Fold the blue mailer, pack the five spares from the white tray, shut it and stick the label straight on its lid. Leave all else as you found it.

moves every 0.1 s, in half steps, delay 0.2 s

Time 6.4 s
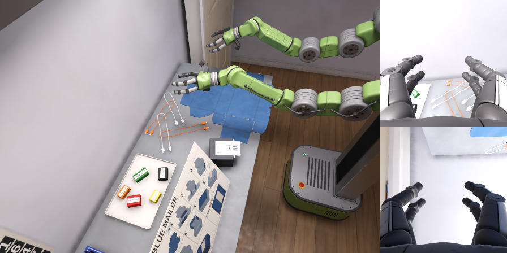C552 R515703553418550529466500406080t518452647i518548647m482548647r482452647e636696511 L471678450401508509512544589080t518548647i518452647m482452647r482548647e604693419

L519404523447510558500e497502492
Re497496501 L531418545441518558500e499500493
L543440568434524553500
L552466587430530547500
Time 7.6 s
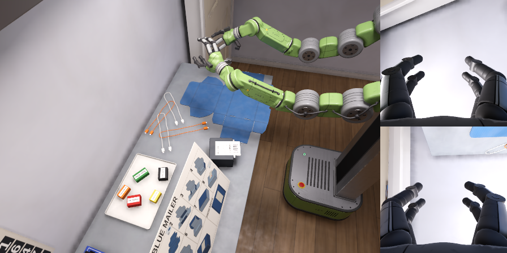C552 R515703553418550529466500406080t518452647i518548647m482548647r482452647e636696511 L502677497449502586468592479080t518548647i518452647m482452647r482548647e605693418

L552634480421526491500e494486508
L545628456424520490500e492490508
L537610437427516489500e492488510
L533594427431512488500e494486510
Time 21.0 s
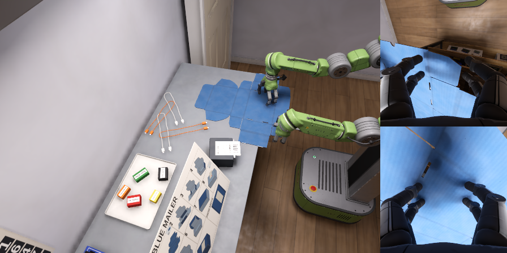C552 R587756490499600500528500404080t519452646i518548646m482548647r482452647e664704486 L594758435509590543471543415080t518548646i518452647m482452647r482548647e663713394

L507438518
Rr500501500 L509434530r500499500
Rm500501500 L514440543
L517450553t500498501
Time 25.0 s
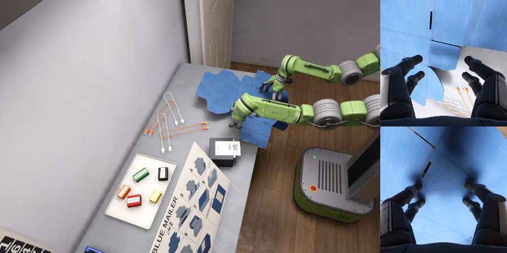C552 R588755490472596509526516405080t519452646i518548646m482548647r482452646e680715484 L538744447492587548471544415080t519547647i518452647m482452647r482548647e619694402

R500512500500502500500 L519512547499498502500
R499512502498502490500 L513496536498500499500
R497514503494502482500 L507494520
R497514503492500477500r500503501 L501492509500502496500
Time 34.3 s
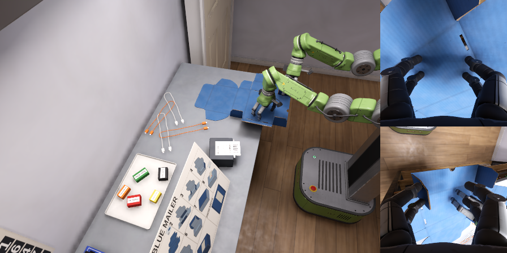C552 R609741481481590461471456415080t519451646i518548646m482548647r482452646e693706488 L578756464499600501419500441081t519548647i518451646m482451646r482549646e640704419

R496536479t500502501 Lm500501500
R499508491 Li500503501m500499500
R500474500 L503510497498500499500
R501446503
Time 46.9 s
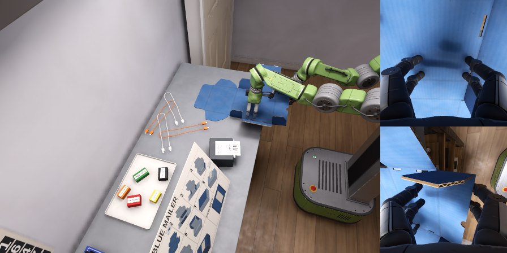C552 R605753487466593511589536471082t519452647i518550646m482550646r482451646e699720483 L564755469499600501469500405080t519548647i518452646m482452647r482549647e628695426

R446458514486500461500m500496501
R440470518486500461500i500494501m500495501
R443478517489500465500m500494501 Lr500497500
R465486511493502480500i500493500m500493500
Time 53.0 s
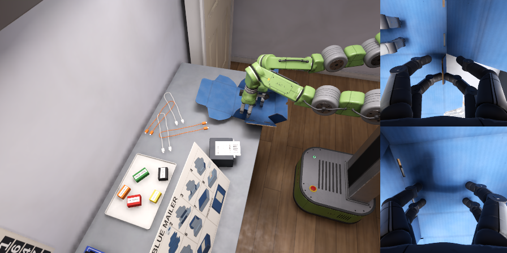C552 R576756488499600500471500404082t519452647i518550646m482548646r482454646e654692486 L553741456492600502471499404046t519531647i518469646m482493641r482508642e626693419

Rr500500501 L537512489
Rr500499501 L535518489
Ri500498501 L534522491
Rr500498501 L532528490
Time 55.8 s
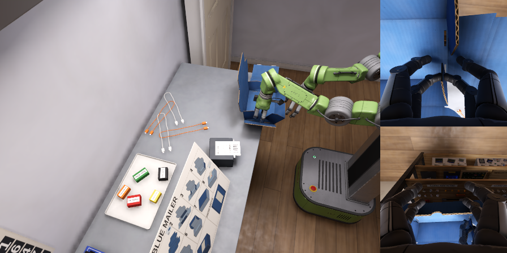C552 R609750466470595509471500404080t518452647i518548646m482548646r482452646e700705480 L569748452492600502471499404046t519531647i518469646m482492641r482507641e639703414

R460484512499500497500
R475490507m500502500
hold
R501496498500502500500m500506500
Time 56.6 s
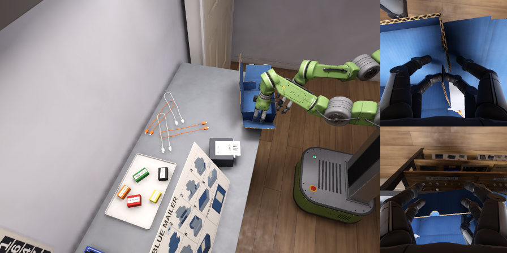C552 R600747468472596508471500404080t518452647i518548646m482544646r482452646e692703479 L569749452493600501471499404046t519531647i518469646m482493641r482507642e639703414

Rm500508500 Lt500485500i500515496
Rm500508500 Lt500484499i500515496
Rm500508500 Lt500486498i500515495
Rm500508500 Lt500490498i500513496
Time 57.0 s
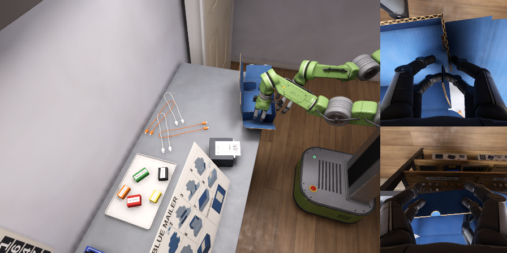C552 R600747468472596508471500404080t518452647i518548646m482546647r482452646e692703479 L568749452493600501471499404019t519517647i518482645m482493641r482507642e639703414

Li500512495
Lt500495498i500513494
hold
Rm500507499 Lt500496498
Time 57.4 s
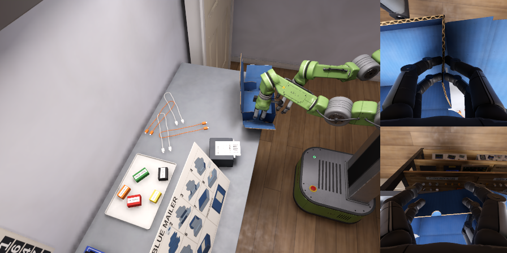C552 R600747468472596508471500404080t518452647i518548646m482548647r482452646e692703479 L568749452493600501472499404000t519508646i518493642m482493641r482508642e639703414

Lt500493497
Lt499490495
Lt499486492
Rt500502500i500497500m500501500r500503500 L504500502501502503500t499484491i500510495
Rt500508500i500491500m500492500r500509500 L504504502506502516500t500483491
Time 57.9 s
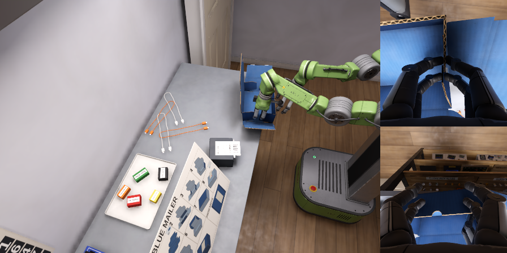C552 R600747468472596508471500404080t518452647i518548646m482549647r482452646e692703479 L568749452493600501472499404000t518508646i518494641m482493641r482508642e639703414

R503498499t500511500i500488500m500488500r500512500 L506508500511500531500
R510494502i500488500m500488500r500512500 L507510499512500540500
R521490507501502503500t500510500i500495500m500488500r500505500 L507510499512500540500
R531476519t500505500i500495500m500495500r500505500 L504510500507500525500
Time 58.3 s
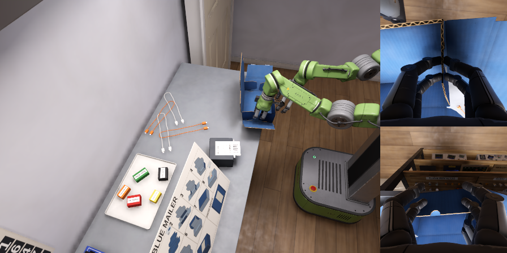C552 R600747468472596508471500404063t518460647i518539646m482541647r482461646e692703479 L568750452478597506471500404000t518505645i518491642m482493641r482507642e648711410

R534458532t500501500i500499500m500499500r500501500 L503508499502502510500
R524438545498500499500t500505499i500489499m500491499r500511499e512490512
R513428557497500497500t500502500i500498500m500498500r500502500e491494511 Le501504498
R503434571493498497500t500506499i500494499m500494499r500506499e480490516
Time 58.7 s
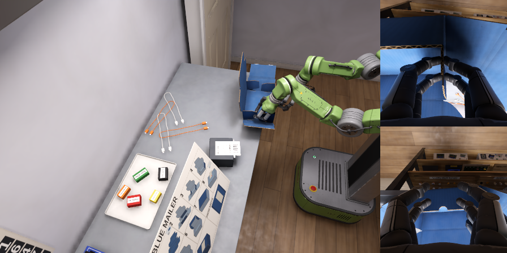C552 R606740473470595509470500404052t518466647i518534646m482534647r482466647e698702481 L569750452464593511471500404000t518504644i518490642m482493641r482507642e654715407

R496450583488498497500t500499500i500503500m500502500r500498500e472490521
R493466595484500496500e466492529 Le500502500
R490476602482500497500i500503501r500497501e463486537
R486480605480498496500e460478544
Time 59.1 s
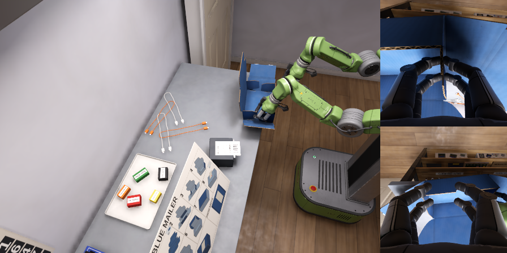C552 R606728489472596501471493404044t518470646i518530646m482530646r482470646e693700486 L569750452464593511471500404000t518504644i518490642m482493641r482507642e654716407

R486482605479498498500e459470550 Le503500499
R486482605479498498500e459466556 Le500504500
R488482606479500498500
R486482605481500499500
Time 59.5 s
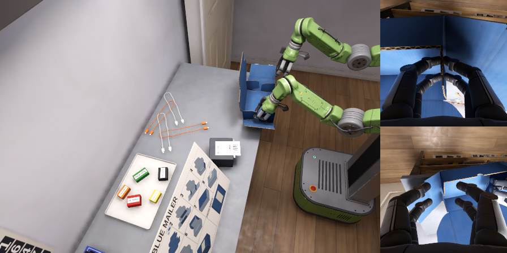C552 R603724511474596486472479406048t518468646i518532647m482532646r482468647e684694496 L569750452464593511471500404000t518504644i518490642m482493641r482507642e654715407

R488482597483500499500
R494488560489500500500
hold
hold
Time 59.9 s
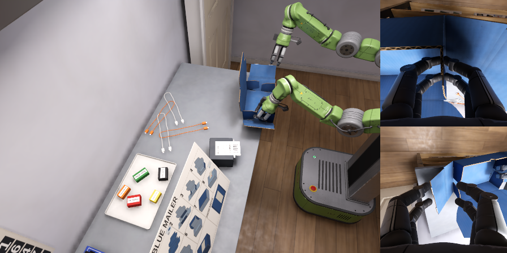C552 R601720532476593472473466410048t518468646i518532647m482532646r482468647e676686509 L569750452464593511471500404000t518504644i518490642m482493641r482507642e654715407

hold
hold
hold
hold
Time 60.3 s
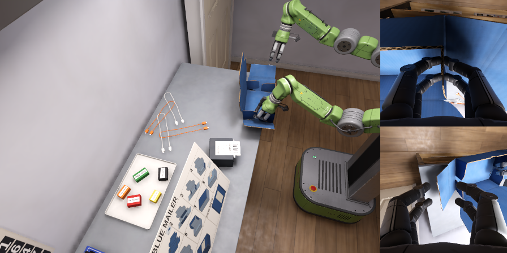C552 R601720533476593472473465410048t518468646i518532647m482532646r482468647e676686509 L569750452464593511471500404000t518504644i518490642m482493641r482507642e654715407

R499526539495494496500
R499554575490488494500
R499568584487486495500
R499570569488488497500
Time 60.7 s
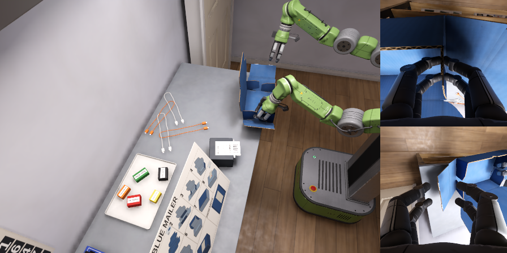C552 R601724538479593469474464410048t518468646i518532647m482532646r482468647e673686515 L569750452464593511471500404000t518504644i518490642m482493641r482507642e654715407

R499572539490494498500
R498566504491498501500
R493528469491502505500
R486484444494504508500
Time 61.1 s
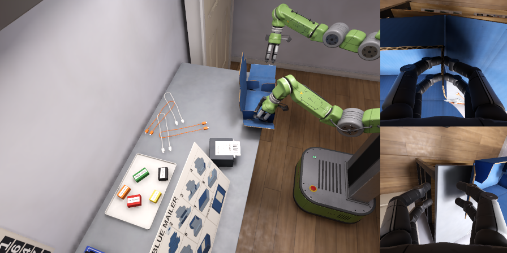C552 R600739549484589458480455413048t518468646i518532647m482532646r482468647e668688524 L569750453464593510471499404000t518504644i518490642m482493641r482507642e654715407

R484458435
R486452431499500502500
R484458430497500501500
R481472427496502505500
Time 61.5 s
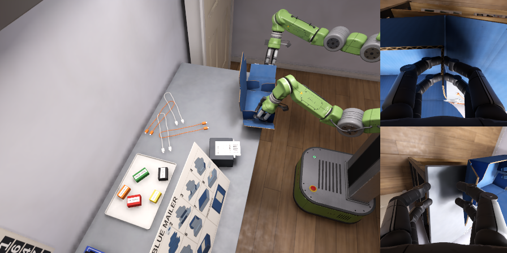C552 R597736538480587455480452415048t518468646i518532647m482532646r482468647e670689518 L569750452464593511471500404000t518504644i518490642m482493641r482507642e654715407

R481492427494504508500
R481508427494504508500
R483520432495504507500
R482526438497502507500
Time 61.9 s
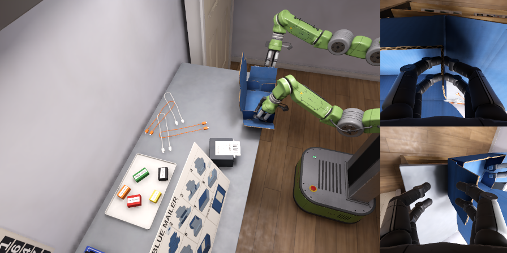C552 R593732523475585454480449416048t518468646i518532647m482532646r482468647e673691510 L569750452464593511471500404000t518504644i518490642m482493641r482507642e654715407

R485530442500502506500
R488528447500502504500
R489528450505504504500i500504501
R488524456512504503500i500506501
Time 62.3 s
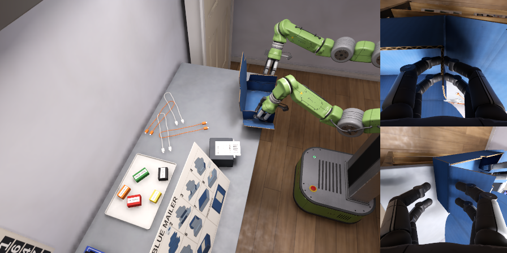C552 R589737511471583453481447417044t518468646i518528645m482532646r482468647e675697504 L569750452464593511471500404000t518504644i518490642m482493641r482507642e654715407

R492520468525502497500i500507502
R497522481535500493500
R499522487541500491500
R500522489541502491500
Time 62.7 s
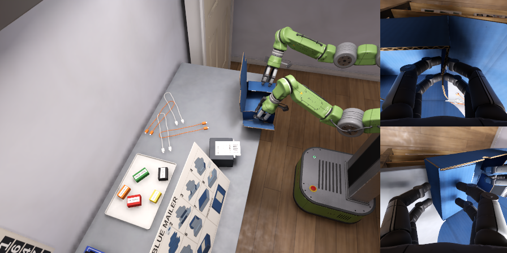C552 R587741504470588464480457412050t518468646i518534646m482532646r482468647e676700498 L569750452464593511471500404000t518504644i518490642m482493641r482508642e654715407

R500514496528500495500i500498500
R502506501512500498500i500497500
Ri500496500
Ri500495500
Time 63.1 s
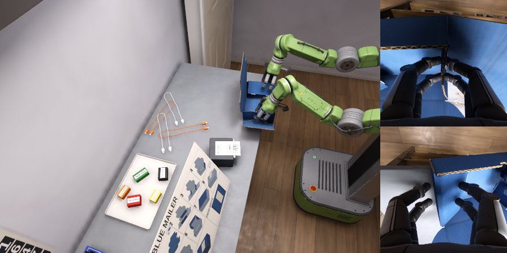C552 R587744502475595484479478405052t518468646i518536647m482532646r482468647e676701493 L569750452464593511471500404000t518503644i518490642m482493641r482508642e654715407

R503504503t500503500i500499500m500498500r500503500
R503514503505500498500t500505500m500496500r500505500
R504524506508500497500r500505500
R504528506t500505500m500496500r500506500
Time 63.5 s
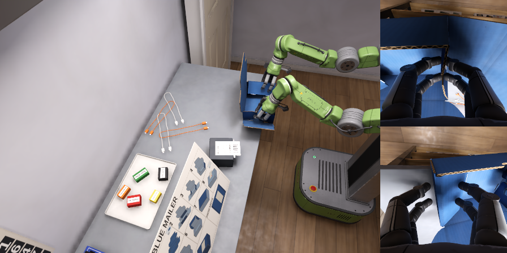C552 R587745502474595485478479405051t518469647i518536647m482531646r482469647e676701493 L569750452464593511471500404000t518503644i518490642m482493641r482508642e654715407

R503528508t500505500m500501500r500505500
R503524508503500499500t500505500r500505500
R505520509t500505500r500506500
R504514510t500505500m500500501r500506500
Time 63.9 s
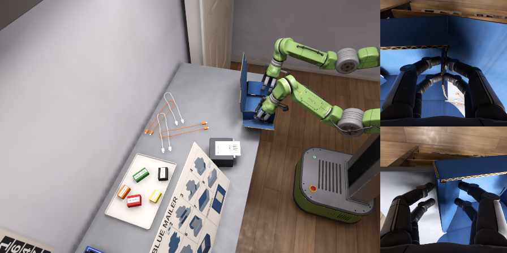C552 R587749503475596487478481404044t518476646i518536647m482531646r482475647e676703493 L569750452464593511471500404000t518503644i518490642m482493641r482508642e654715407

R504512510t500505500i500499500m500500501r500506500
R504510510t500505500i500499500m500500501r500506500
R506510511t500505500i500499500m500499500r500506500e499508502
R506508511t500505500i500499500m500499500r500506500e499508502
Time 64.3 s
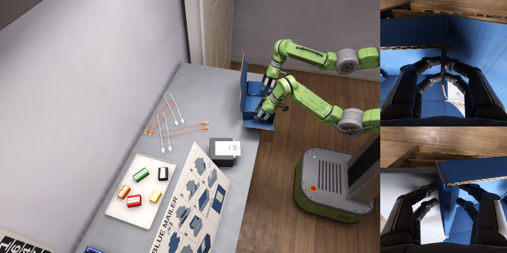C552 R587751504475596487478482404040t518482646i518538647m482535647r482482647e676704493 L569750452464593511471500404000t518503644i518490642m482493641r482508642e654715407

R504508510t500505500i500499500m500499500r500506500e499506502
R504508510t500505500i500499500m500499500r500506500
R504508510t500505500i500499500m500499500r500506500
R505506509t500505500i500499500m500499500r500506500
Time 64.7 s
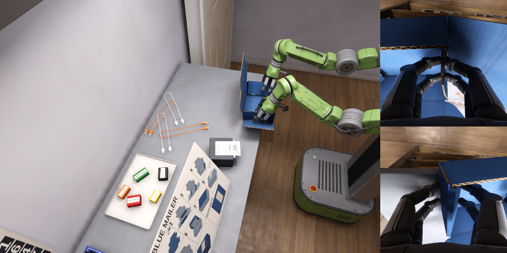C552 R587751506475596487478481404037t518488646i518541647m482538647r482488647e676705494 L569750452464593511471500404000t518503644i518490642m482493641r482508642e654716407

Rt500505500i500499500m500499500r500505500
Rt500501500r500502499
Rt500510495i500479498m500479497r500516491
Rt500520488i500461491m500462490r500530480
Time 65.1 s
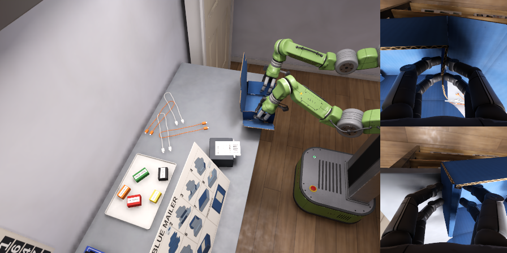C552 R588752506475596487478482404035t518493647i518544646m482541647r482494647e677705494 L569750452464593511471500404000t518503644i518490642m482493641r482508642e654716407

Rt500526482i500451484m500452482r500537472
Ri500458485m500458483
R502500501t500522485i500462486m500461485r500533475
hold
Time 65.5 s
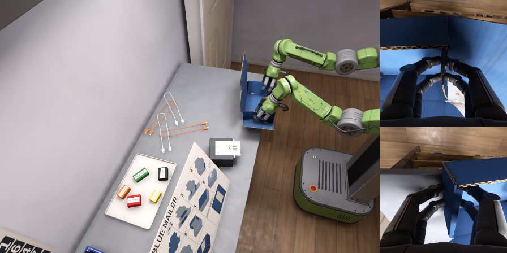C552 R588752507475596488478482404021t518497644i518534646m482533646r482499644e677705494 L569750452465593510471500404000t518503644i518490642m482493641r482508642e654716407

Rt500521486
Rr500532476
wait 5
R502498501
hold
hold
Rt500520487m500461485r500531478 L500502500t500501500i500510496m500508496r500492496
L500498500t500501500i500503499m500502499r500498499
L500496500i500499500m500499500r500501500
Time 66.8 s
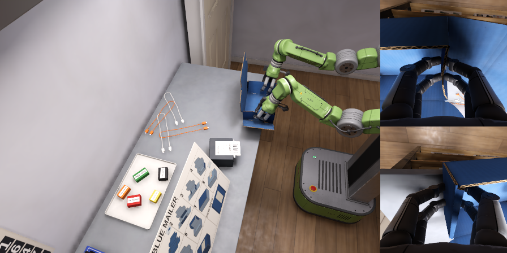C552 R588752507475596488478482404020t518498644i518534646m482533646r482499644e677705494 L569750452465593510471500404000t518503644i518490642m482493641r482507642e654716407

L500490500502498501500t500499499m500499500r500501500
L504468495508496492500t500500499i500497500m500498500r500502500
L509444489513494479500t500501500i500497501m500498500r500502500
L512430488515494474500t500509500i500492501m500492501r500508501
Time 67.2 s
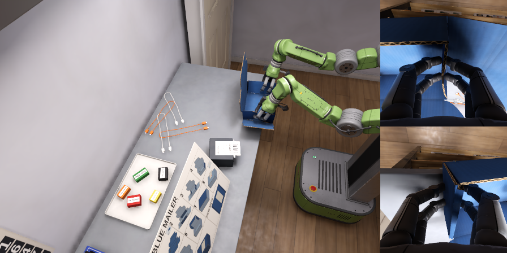C552 R588752507475596488478482404020t518498644i518534646m482532646r482499644e677705494 L569749452465593511472501404001t518506645i518489642m482491642r482509642e653714407

L509432495517494475500t500518501i500484503m500483503r500516503
L494446524524496480500t500523502i500479504m500478504r500522504
L480462557531498483500r500517503
L476474579533500488500i500491502r500509502
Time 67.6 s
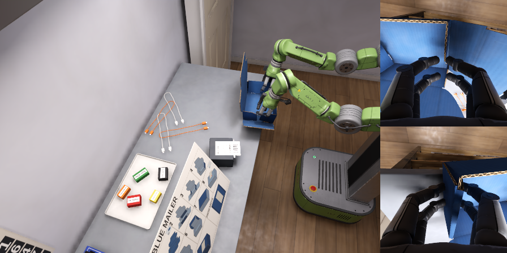C552 R588752507475596488478482404020t518498644i518534646m482532646r482499644e677705494 L571735452480596522477517404024t518518645i518479644m482481644r482519644e646706407

L476482588534500491500i500498500m500497501
L485490593534500492500t500502500i500501500
L497500594530500495500
L511510593525500497500
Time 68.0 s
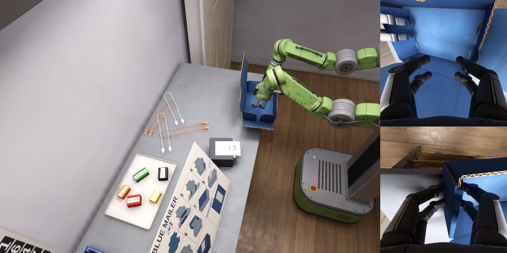C552 R588752507475596488478482404020t518498644i518534646m482532646r482499644e677705494 L566731469489589543480541411048t518531647i518467647m482468646r482532647e638701411

Rt500520488i500463485m500462484r500530479 L520516593520500498500
L523522590519500497500
L520526582516500498500
L514536554512500498500
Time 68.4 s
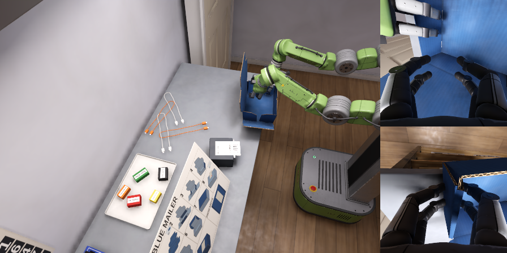C552 R588752507475596488478482404020t518498644i518534646m482532646r482499644e677705494 L568733490492582557482555419049t518532647i518468646m482468647r482532647e637703417

L508540523506498500500
L505528504
hold
hold
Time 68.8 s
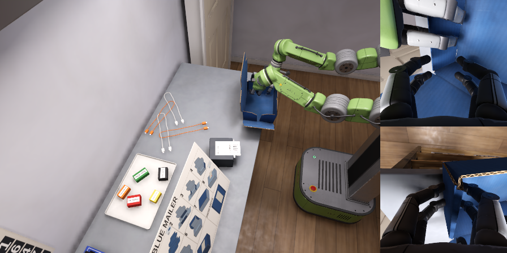C552 R588752507476596488478482404020t518497644i518533646m482532646r482499644e677705494 L570740500493578562483561422049t518532647i518468646m482468647r482532647e638705419

hold
hold
Rt500519488r500530480
L503498499
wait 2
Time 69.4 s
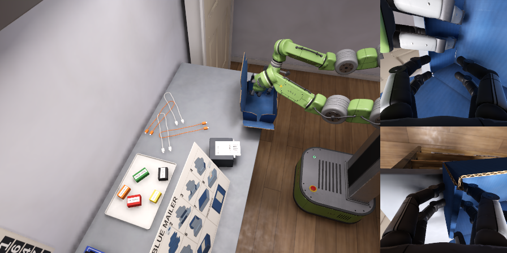C552 R588752507476596488478483404020t518497644i518533646m482532645r482499644e677705494 L570741500493578563483561423049t518532647i518468646m482468647r482532647e639705418

hold
R503500499t500514493i500471490m500469489r500522488 L501504498
R503502499t500510495i500477493m500475492r500517492 L503508499
R501504498t500508497i500481495m500479494r500513494 L503510499
R501506498t500506497i500484495m500483495r500511495 L503512499i500501500
R501508498t500505498i500487497m500485496r500510496 L502516501
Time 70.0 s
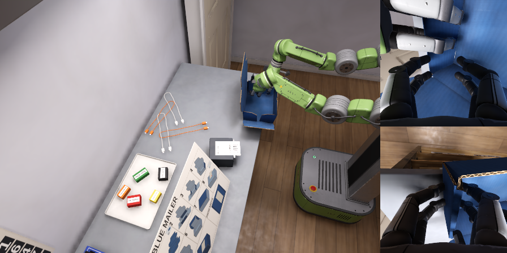C552 R588752507475596488478483404020t518497644i518533646m482532646r482498645e677705494 L570742500493577563483561423050t518532647i518466647m482468647r482532647e639706418

R501510498t500504498i500489497m500487496r500509496 L502518501i500504500
R501512498i500490498m500488497 L502522501i500506500
R501514498i500491498m500489497r500509496 L502524501i500508500
Rt500504498m500490498 Li500510500
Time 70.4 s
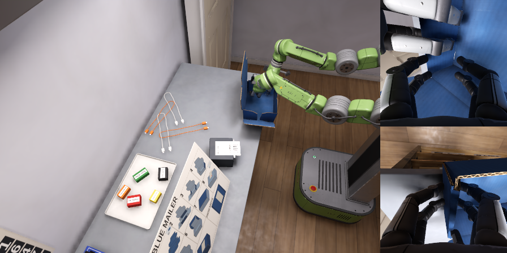C552 R588752507475596488478483404022t518495645i518534645m482532645r482497645e677705494 L570743500493576564483562424055t518532647i518461646m482468647r482532647e639706418

Ri500492498r500509496 L502520501i500513500
Ri500492499r500508497 Li500515500
Rt500504499m500491499 Li500517500
Rr500509497 Li500519500
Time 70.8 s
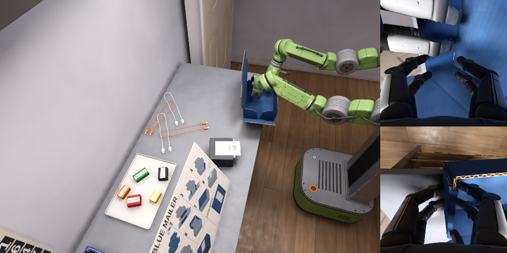C552 R588752507475596488478482404023t518495645i518534645m482532645r482496645e677705494 L570743500493576565483563424057t518532647i518460647m482468647r482532647e639706418

Li500520499
Rt500507497i500488498m500487497r500513494 L502518501i500522499
R501510498t500516491i500474493m500473491r500525485 L502508501i500522498
R501506498500500500500t500522486i500464487m500463485r500533477 L502498501i500523498
R498502499t500520487i500464487m500463485 L502490501i500522497
R498496499499500502500t500518489m500463485r500528481 L503484499495500502500
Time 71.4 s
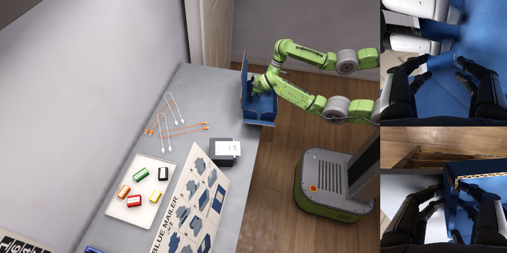C552 R588753508475596488478482404019t518498644i518532645m482531645r482499644e677705494 L570742500493576565483563424051t518532647i518466647m482468647r482532647e638706418

R500494500497500503500t500516490 L503486497
R502492501495500502500m500463484r500526482 Li500511497
R503494499493500501500 L503496499i500491501
R503496499490500502500 Li500485502
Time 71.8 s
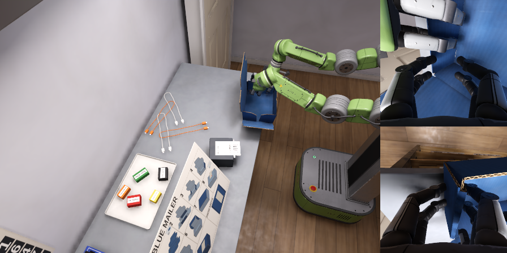C552 R587753508474596487478481404015t518500643i518531645m482530645r482501643e677705495 L570740500493577563483561423033t518532647i518483645m482468647r482532647e639705418

R502498501490500502500 Li500485502
R502498501492500503500
hold
hold
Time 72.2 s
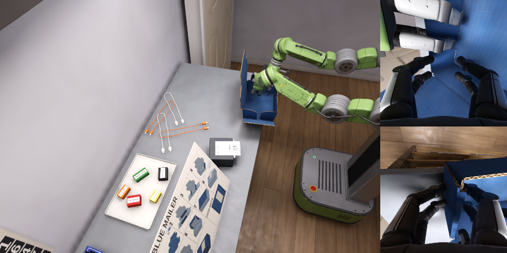C552 R587752508473594481478475406015t518500643i518531645m482530645r482501643e677705496 L570740500493578563483561423046t518532647i518471647m482468647r482532647e639705419

hold
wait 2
R503498497
hold
hold
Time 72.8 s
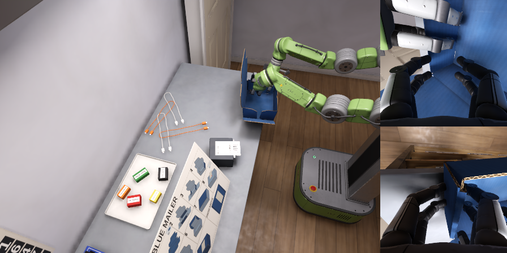C552 R588752508472594480478474406015t518500643i518531645m482530645r482501643e678705496 L570740500493578563483561423048t518532647i518468647m482468647r482532647e639705419

Rt500515491i500466486r500526483
hold
L500500494
L495506472
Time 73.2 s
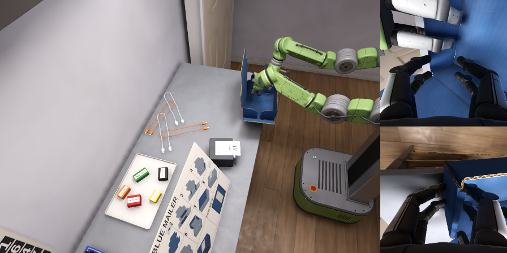C552 R588752508472594480478474406016t518499643i518531645m482530645r482500644e678705496 L570740500493578563483561423048t518532647i518468647m482468647r482532647e639705419

L489514450497500501500
L488518445496500500500
L491522455496500500500
L494526474
